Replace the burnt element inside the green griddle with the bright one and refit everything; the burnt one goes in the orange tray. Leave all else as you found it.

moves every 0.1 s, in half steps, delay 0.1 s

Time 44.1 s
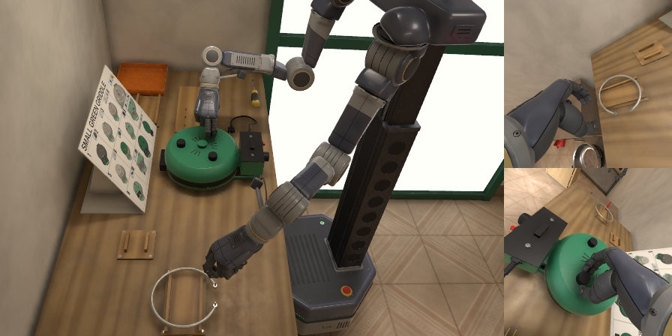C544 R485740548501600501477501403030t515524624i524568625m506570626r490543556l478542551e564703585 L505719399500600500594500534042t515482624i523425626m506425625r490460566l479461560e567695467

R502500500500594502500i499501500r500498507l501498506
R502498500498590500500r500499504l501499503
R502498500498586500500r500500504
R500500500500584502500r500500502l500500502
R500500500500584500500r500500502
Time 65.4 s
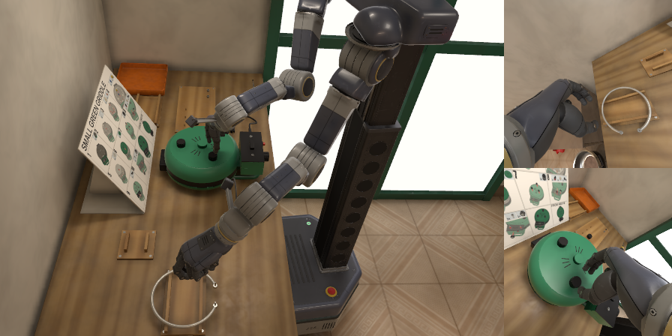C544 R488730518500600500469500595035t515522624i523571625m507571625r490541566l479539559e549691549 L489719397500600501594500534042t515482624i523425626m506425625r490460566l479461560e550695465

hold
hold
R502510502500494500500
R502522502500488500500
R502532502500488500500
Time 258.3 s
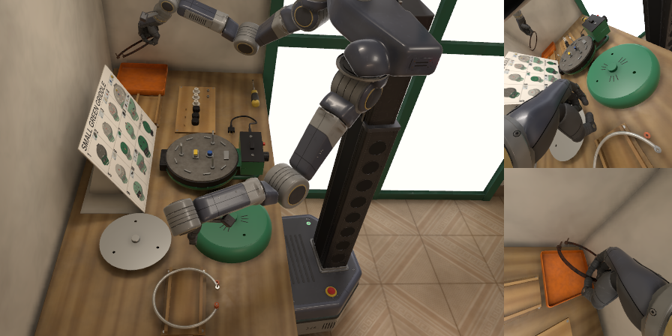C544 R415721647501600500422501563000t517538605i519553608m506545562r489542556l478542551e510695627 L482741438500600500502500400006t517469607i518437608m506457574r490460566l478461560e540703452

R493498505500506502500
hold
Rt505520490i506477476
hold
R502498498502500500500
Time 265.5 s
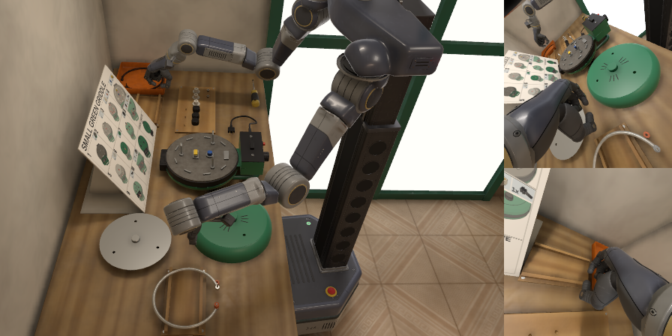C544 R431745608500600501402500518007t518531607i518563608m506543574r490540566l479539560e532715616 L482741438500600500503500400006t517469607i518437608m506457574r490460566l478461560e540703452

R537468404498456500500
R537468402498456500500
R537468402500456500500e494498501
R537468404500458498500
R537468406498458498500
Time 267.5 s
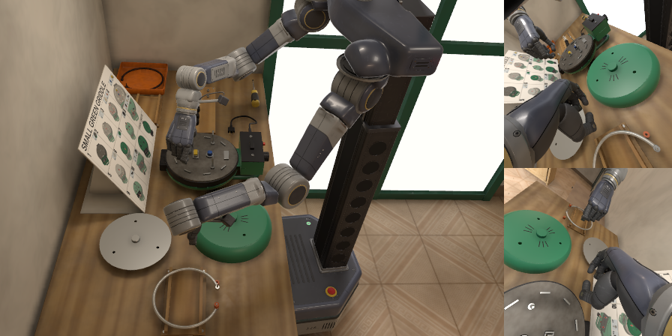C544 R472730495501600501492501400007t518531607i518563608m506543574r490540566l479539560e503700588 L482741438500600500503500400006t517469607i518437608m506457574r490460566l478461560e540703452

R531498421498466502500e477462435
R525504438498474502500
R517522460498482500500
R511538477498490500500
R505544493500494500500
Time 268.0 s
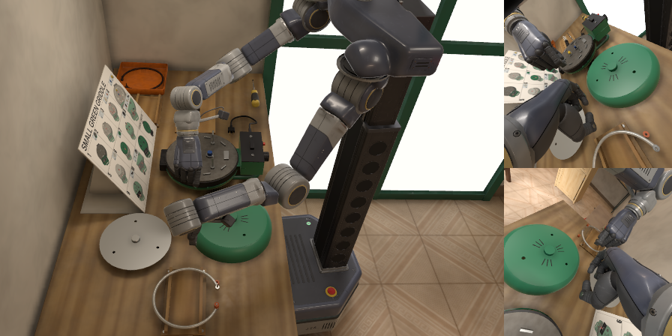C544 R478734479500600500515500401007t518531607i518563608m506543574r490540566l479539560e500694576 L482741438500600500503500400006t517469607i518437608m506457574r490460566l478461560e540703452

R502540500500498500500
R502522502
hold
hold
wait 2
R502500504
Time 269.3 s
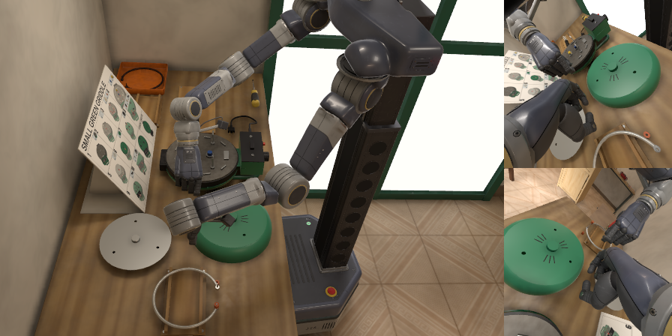C544 R478741479500600500517500401007t518531607i518563608m506543574r490540566l479539560e503696574 L482741438500600500503500400006t517469607i518437608m506457574r490460566l478461560e540703452

B503511500
B505523500
B508535500
B510544500
B512550501
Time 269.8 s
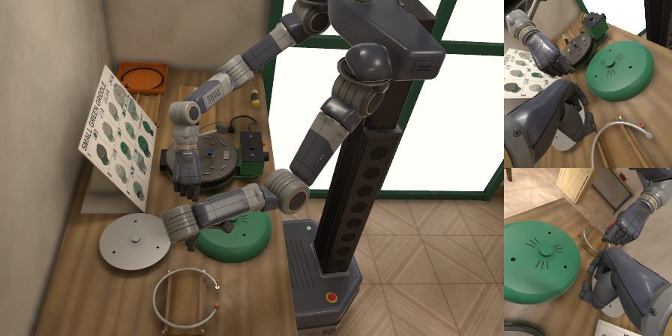C544 R477741471501600500516500401007t518531607i518563608m506543574r490540566l479539560e502696565 L481740430500600499503499400007t517469607i518437608m506457574r490460566l478461560e539703443

B512554501
B513554500
L504496504 B512552500
B511547500
B509539500
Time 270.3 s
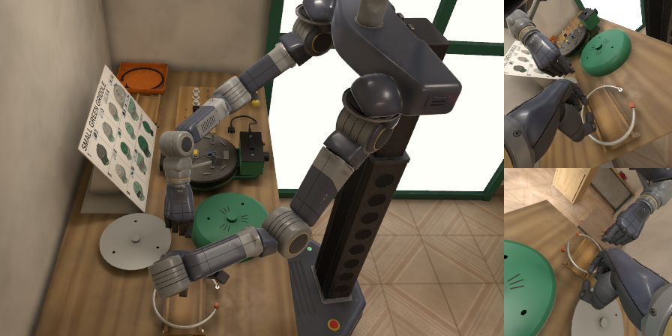C544 R476741436500600500517500401007t518531607i518563608m506543574r490540566l479539560e501696529 L480741395500600500503500400007t517469607i518437608m506457574r490460566l478461560e538703408

B507529500
B504518500
hold
hold
hold
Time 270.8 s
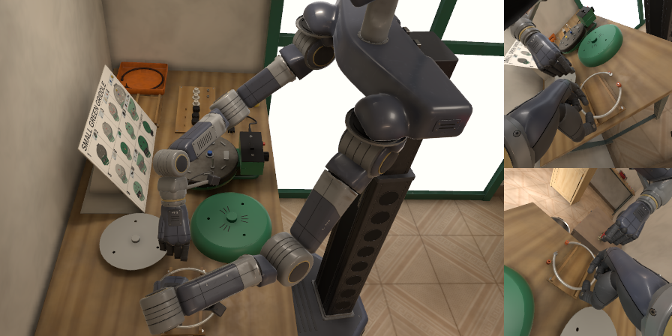C544 R475741424500600501517501401007t518531607i518563608m506543574r490540566l479539560e500696521 L479741383500600500503500400007t517469607i518437608m506457574r490460566l478461560e538703399

hold
hold
hold
hold
hold
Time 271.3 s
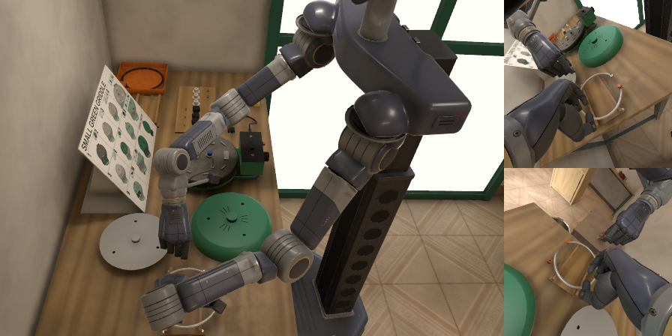C544 R476741425500600500517500401007t518531607i518563608m506543574r490540566l479539560e500696520 L479741384500600500503500400007t517469607i518437608m506457574r490460566l478461560e537703399

hold
hold
hold
hold
hold
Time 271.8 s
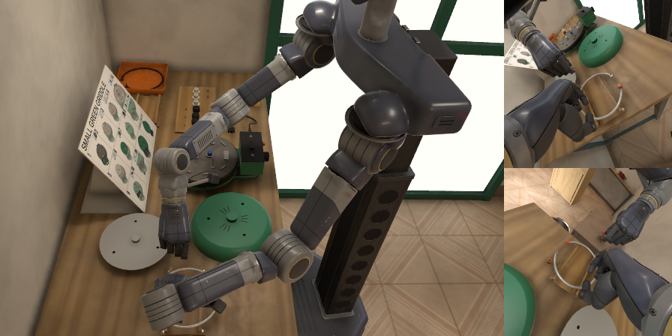C544 R476741425500600500517500401007t518531607i518563608m506543574r490540566l479539560e500696520 L479741384500600500503500400007t517469607i518437608m506457574r490460566l478461560e538703399

hold
hold
R504512504500502500500 L502512504500502500500
R504530504500504500500 L500530504500504500500
R506554505500506500500 L498552504500506500500
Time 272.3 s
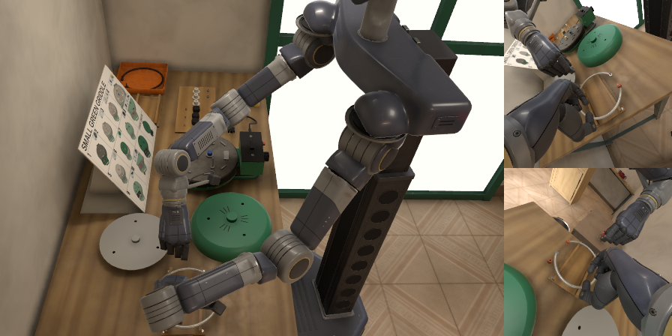C544 R476743426501600500516500401007t518531607i518563608m506543574r490540566l479539560e501697521 L479743384500600500502500400007t517469607i518437608m506457574r490460566l478461560e538703399

R506570505500506502500 L498570504500508500500
R506574505500506502500 L498574504
R504568504 L498568504500504502500
R504552502498502500500 L502550504
R504534502 L502532502
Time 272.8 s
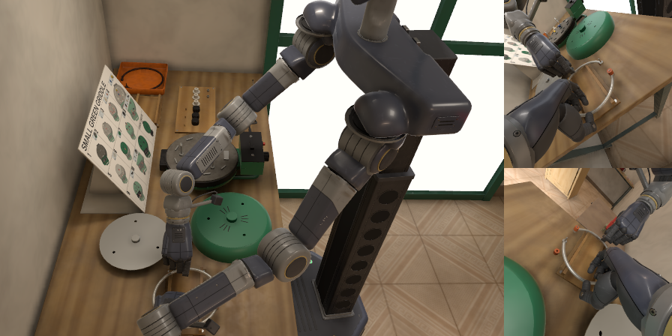C544 R477762426500600501511501401007t518531607i518563608m506543574r490540566l479539560e506702520 L478762385500600500497500400007t517469607i518437608m506457574r490460566l478461560e536702399

R502522502 L502522502
R502516502500500502500 L502516502
R502510504 L502508502
R502502502
hold
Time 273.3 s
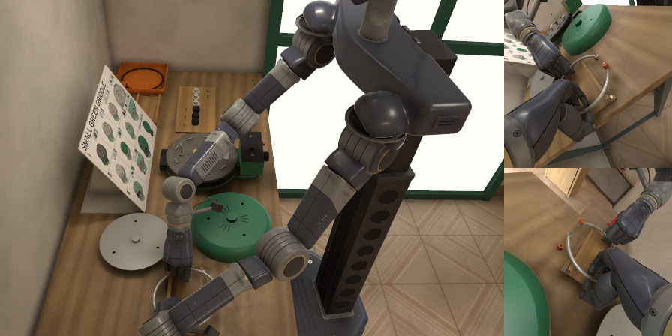C544 R477767426500600500511500401007t518531607i518563608m506543574r490540566l479539560e508703519 L478767385500600500497500400007t517469607i518437608m506457574r490460566l478461560e535701399

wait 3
Rt500504500i501495500 Lt500495500i500505500
hold
Ri500495500 Li500505500
Rt500502500i500495500 Li501505500
Rt500502500i500495500 Li501505500
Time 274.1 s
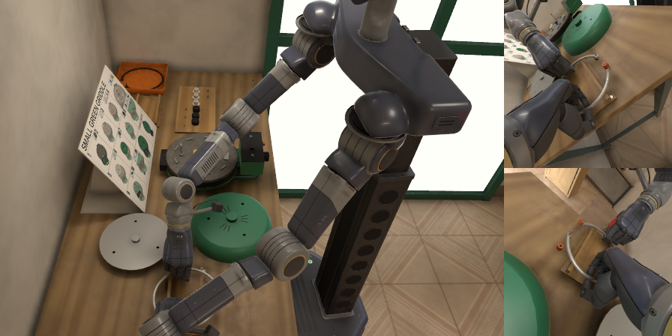C544 R477767426500600500511500401001t518535607i519558608m506543574r490540566l479539560e507703519 L478767385500600500497500400000t517464607i518442608m506457574r490460566l478461560e535701399

Ri500500499 Lt500499500i500500499
Lt501498497i501505497r500500499l501500499
Rt501507495i502489494m500500499r500500499l500500499 Lt502488491i503514490m500500497r500500497l501500498
Rt502516489i504480488m500500497r500500497l500500497 Lt503479485i505521484l501500497
Rt504522483i506476482l501500497 Lt503478485i505521484m500500497r500500497
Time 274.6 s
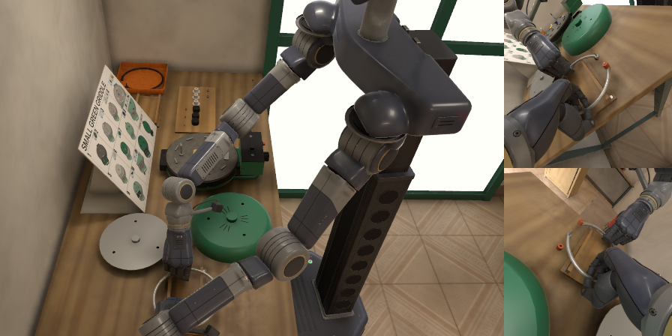C544 R477767426500600500511500401000t518538605i519556608m507543574r490540565l479539559e507703518 L478767385500600500497500400000t518462604i519445607m506457572r490460564l479461558e535702399

Rm500500497r500500497 Li505522484m500500497r500500497l501500497
Rt503522485i506477482m500500497r500500497l501501498 Lm500500497r500500497
Rt502521486m500500497l500500498 Lm500500497r500500497l500500498
R502496504m500500497r500500497l500500498 L502496502m500500497r500500497l500500498
R502488504m500500497l500500498 L502486502
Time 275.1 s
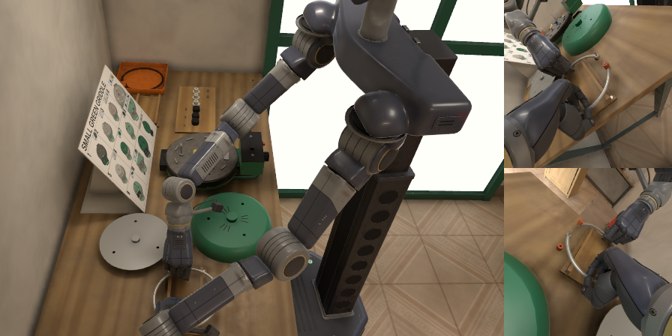C544 R477767426500600500511500401000t518539605i519554607m507543569r490540561l479540555e507703518 L478767385500600500497500400000t518461605i519446607m507457568r490460560l479461554e535702399

R502478504m500500497r500501497l500501498 L504476500m500500497r500499498l500499498
R502464504 L504464500
R501452506m500500497r500501498l500501498e484490512 L502452504
R502438514e482490520 L503436512i505522483m500499498r499499498l500499499
R501428528e484494530 L501428526
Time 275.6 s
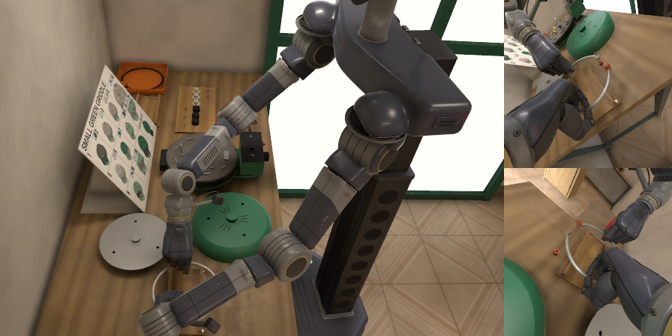C544 R477758426500600500511500401000t518539605i519554608m507544564r490541557l478541552e506702521 L478758385500600500497500400000t518461605i519446607m507457564r490459558l479460552e536703399

R498438552m500501499r499501499l500501499 L500436550
R498454574 L500452572m500499499r500498499l500499499
R497466594500498498500 L497464592500498500500
R496474606500496498500 L498470604
R495478610 L500474609
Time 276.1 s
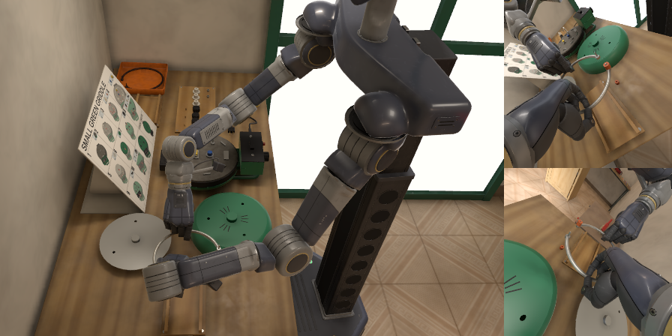C544 R475744448500600500512500401000t518539605i519555608m507544563r490542556l478542551e507707539 L477744406499600500498499400000t518461605i519446607m507455562r490457556l478458551e540711410

R495478612e528516568 L497478610500498498500
R493482612502498500500 L497482610
R493486612 L497484610502498500500
R495490612500496498500 L497488610
R493492610 L499492611502498500500
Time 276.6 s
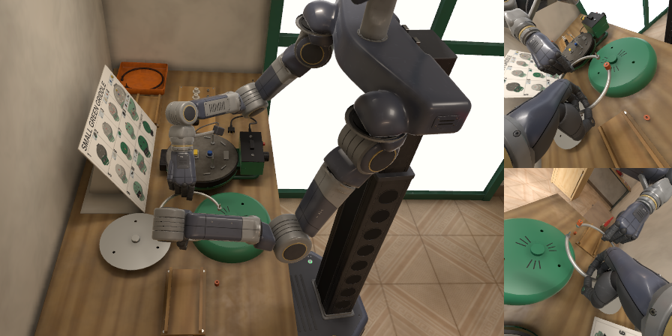C544 R474739478500600499513499401000t518539605i519555608m507544563r490542556l478542551e518712556 L476739437500600500499500400000t518461605i519446607m507455562r490457556l478458551e542715421

R494494602 L499492600
R496494588502498500500e522502535 L498494586
R497496564e513498526 L501496563
R497498542e506496515 L501496540500498500500t502480486i505522482
R500498520 L502498518
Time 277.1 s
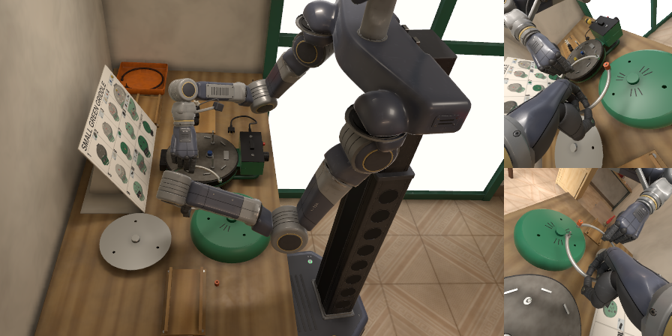C544 R472738499500600500514500401000t518539605i519555608m507544563r490542556l478542551e525713563 L475738458500600499501499400000t518461605i519446607m507455562r490457556l478458551e541716428

hold
hold
Rt503520486i506477480r500501499
hold
B498493500
B496481500
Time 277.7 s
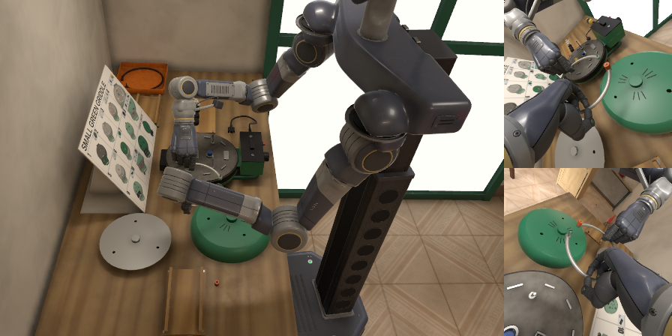C544 R472738500500600500514500401000t518539605i519554607m507544563r490543556l478542551e526713565 L475738459500600500501500400000t518461605i519446607m507455562r490457556l478458551e542716429

B493468500
B490458499
B488450499
B488444500
B488443500
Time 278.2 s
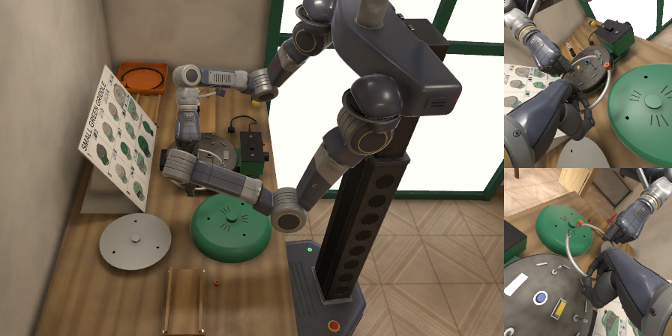C544 R473738519500600500514500401000t518539605i519554607m507544563r490543556l478542551e527713583 L476738478500600500501500400000t518461605i519446607m507455562r490457556l478458551e542716447

B488445499
B488450499
B490457500
B492468500
B495480499
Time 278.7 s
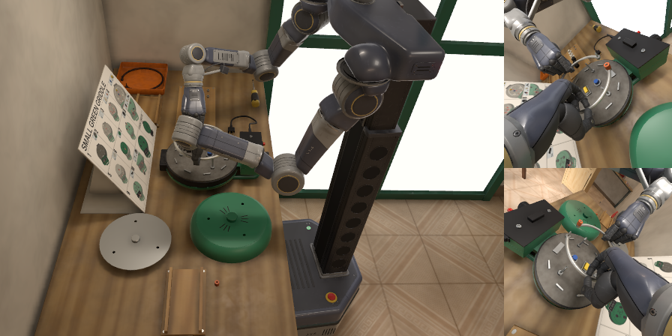C544 R474738552500600500514500401000t518539605i519554607m507544563r490543556l478542551e528713616 L477738511500600499501499400000t518461605i519446607m507455562r490457556l478458551e543716480

Lt502480487i505523481 B498492499
hold
hold
hold
hold
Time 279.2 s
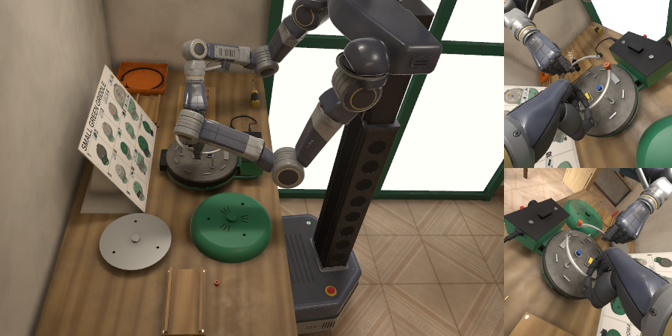C544 R474738554500600500514500401000t518539605i519554607m507544563r490543556l478542551e528713618 L477738513500600500501500400000t518461605i519446607m507455562r490457556l478458551e543716482

Rt502520487
hold
hold
hold
R501512492 L503512492
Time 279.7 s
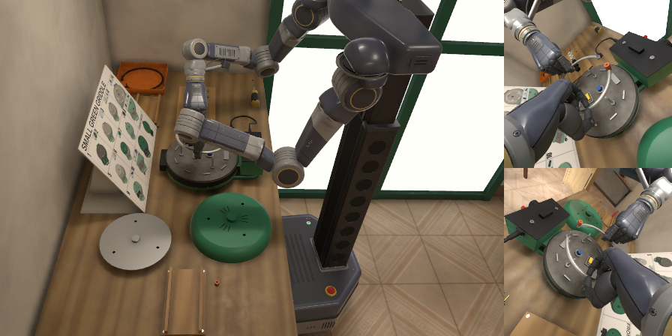C544 R475738555500600500514500401000t518539605i519554607m507544563r490543556l478542551e528713618 L477738514500600500501500400000t518461605i519446607m507455562r490457556l478458551e543716482

R501528488500498500500 L503528488500498500500
R501544488 L503544488
R501554492 L503554492
R500550496 L502550496
R500538498 L502538498
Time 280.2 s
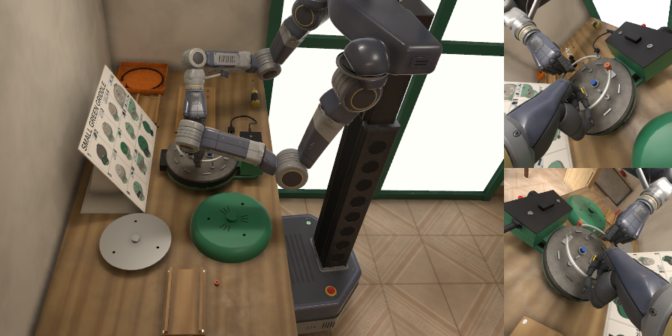C544 R475747553500600500515500401000t518539605i519554607m507544563r490543556l478542551e530715616 L477747512500600500502500400000t518461605i519446607m507455562r490457556l478458551e546718482

R500522498 L502520498
L502506498
hold
hold
hold
R500506496 L502506496
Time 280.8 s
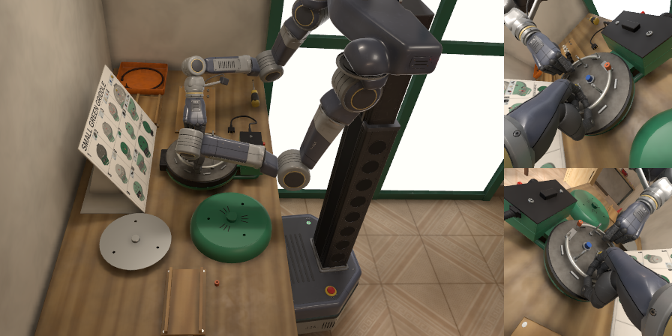C544 R474753553500600500515500401000t518539605i519554607m507544563r490543556l478542551e532716615 L477753512500600500502500400000t518461605i519446607m507455562r490457556l478458551e548718483

R499512494 L501512494
R501514494i506477479 L501514494
R500512498 L502512496
R502512500 L502512498
R502512500 L502512498
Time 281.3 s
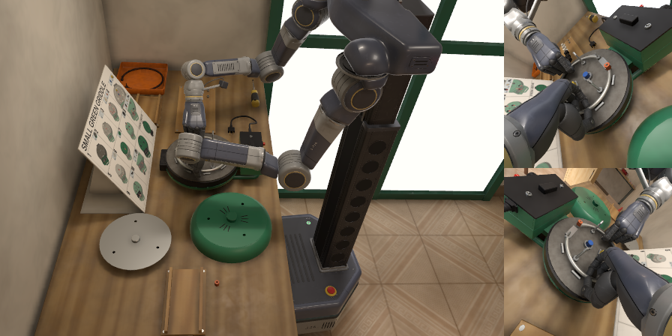C544 R474756552500600500515500401000t518539605i519554607m507544563r490543556l478542551e532716615 L477756511500600500502500400000t518461605i519446607m507455562r490457556l478458551e548718482

hold
R502502500
hold
hold
Lt503480488i506523480
hold
Rt502520488
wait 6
R502494500 L502494498
R502488500 L502488498
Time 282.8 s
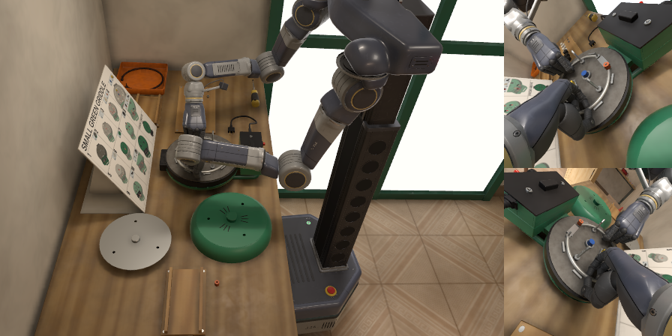C544 R474757552500600500515500401000t518539605i519554607m507544563r490543556l478542551e532716614 L477757511500600500502500400000t518461605i519446607m507455562r490457556l478458551e548718482

R502484500 L502484498
R502484500 L502484500
R502484500 L502484500
R502484500 L502484498
L502490498
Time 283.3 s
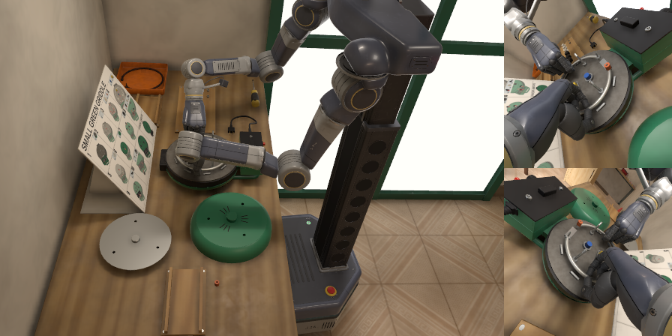C544 R474753552500600500515500401000t518539605i519554607m507544563r490543556l478542551e532716615 L477753511500600500502500400000t518461605i519446607m507455562r490457556l478458551e548718482

hold
R502498502
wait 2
R502506502 L502504500
R504512504 L502512502
R504514504 L504514502
